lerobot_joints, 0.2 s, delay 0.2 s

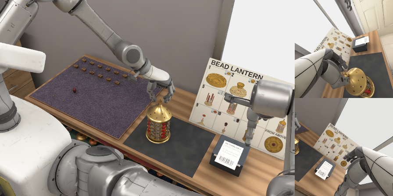R joints 62 121 -60 109 -71 51 -172, 474 -500 322, -1 0 -100, 100 0 -1, 104, tips 9 -10 133, 25 112 135, 6 113 135, -11 113 131. L joints 132 23 -135 102 -7 0 152, 559 -154 210, 3 -1 -100, -57 82 -3, 26, tips 15 -29 134, 26 -72 135, 6 -72 135, -11 -43 71. Torso joints 679. Base. Camera -176 -509 939, 65 37 -67, 50 -86 2
{"right_j1.pos": 62.0, "right_j2.pos": 121.2, "right_j3.pos": -60.5, "right_j4.pos": 108.8, "right_j5.pos": -71.0, "right_j6.pos": 51.5, "right_j7.pos": -171.9, "right_grip.pos": 100, "right_thumb_x.pos": 8.8, "right_thumb_y.pos": -10.0, "right_thumb_z.pos": 133.1, "right_index_x.pos": 24.8, "right_index_y.pos": 112.3, "right_index_z.pos": 134.9, "right_middle_x.pos": 6.5, "right_middle_y.pos": 112.7, "right_middle_z.pos": 135.3, "right_ring_x.pos": -11.4, "right_ring_y.pos": 113.1, "right_ring_z.pos": 131.3, "left_j1.pos": 131.9, "left_j2.pos": 23.4, "left_j3.pos": -134.7, "left_j4.pos": 101.7, "left_j5.pos": -6.9, "left_j6.pos": -0.4, "left_j7.pos": 151.5, "left_grip.pos": 25, "left_thumb_x.pos": 15.1, "left_thumb_y.pos": -29.5, "left_thumb_z.pos": 134.0, "left_index_x.pos": 25.8, "left_index_y.pos": -71.7, "left_index_z.pos": 134.8, "left_middle_x.pos": 6.3, "left_middle_y.pos": -72.0, "left_middle_z.pos": 135.1, "left_ring_x.pos": -10.6, "left_ring_y.pos": -43.4, "left_ring_z.pos": 71.3, "t1.pos": 679.2, "forward.pos": 0.0, "left.pos": 0.0, "turn_left.pos": 0.0}

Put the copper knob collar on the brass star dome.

{"right_j1.pos": 62.0, "right_j2.pos": 121.1, "right_j3.pos": -60.5, "right_j4.pos": 108.7, "right_j5.pos": -71.0, "right_j6.pos": 51.5, "right_j7.pos": -171.9, "right_grip.pos": 100, "right_thumb_x.pos": 8.8, "right_thumb_y.pos": -9.9, "right_thumb_z.pos": 133.1, "right_index_x.pos": 24.9, "right_index_y.pos": 112.2, "right_index_z.pos": 134.9, "right_middle_x.pos": 6.5, "right_middle_y.pos": 112.7, "right_middle_z.pos": 135.4, "right_ring_x.pos": -11.4, "right_ring_y.pos": 113.0, "right_ring_z.pos": 131.4, "left_j1.pos": 134.7, "left_j2.pos": 24.9, "left_j3.pos": -134.5, "left_j4.pos": 101.6, "left_j5.pos": -5.5, "left_j6.pos": 2.8, "left_j7.pos": 151.1, "left_grip.pos": 25, "left_thumb_x.pos": 14.6, "left_thumb_y.pos": -29.7, "left_thumb_z.pos": 133.9, "left_index_x.pos": 25.8, "left_index_y.pos": -72.6, "left_index_z.pos": 134.8, "left_middle_x.pos": 6.2, "left_middle_y.pos": -72.7, "left_middle_z.pos": 135.4, "left_ring_x.pos": -10.7, "left_ring_y.pos": -43.9, "left_ring_z.pos": 71.2, "t1.pos": 679.2, "forward.pos": 0.0, "left.pos": 0.0, "turn_left.pos": 0.0}
